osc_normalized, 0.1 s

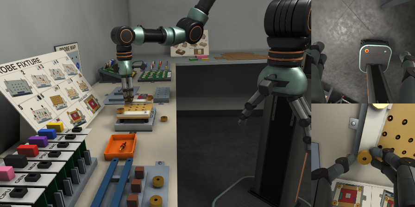R 532 -367 81, 0 0 -100, 45 89 0, 26, tips 0 -22 145, 12 21 146, -12 21 146. L 484 182 114, 0 0 -100, 0 -100 0, 126, tips 0 75 145, 12 -74 147, -12 -74 147. Base. Camera 941 364 348, -56 -75 -35, -79 61 -5

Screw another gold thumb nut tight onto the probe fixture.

[0.004, -0.002, -0.001, 0.000, -0.001, 0.338, 0.59, 0.000, 0.000, 0.000, 0.000, 0.000, 0.000, 0.000, 0.000, 0.000, 0.000, 0.000, 0.000, 0.000, 0.000, 0.000, -1.00, 0.000, 0.000, 0.000, 0.000, 0.000, 0.000, 0.000, 0.000, 0.000, 0.000, 0.000, 0.000]
